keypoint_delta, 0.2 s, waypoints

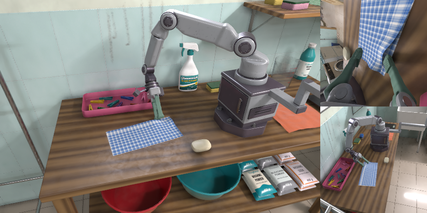R -8 581 775, 22 73 -65, -21 68 70, 56. Camera 622, 0 57 82, 100 0 0

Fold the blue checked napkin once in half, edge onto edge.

R500487502500501499497506508
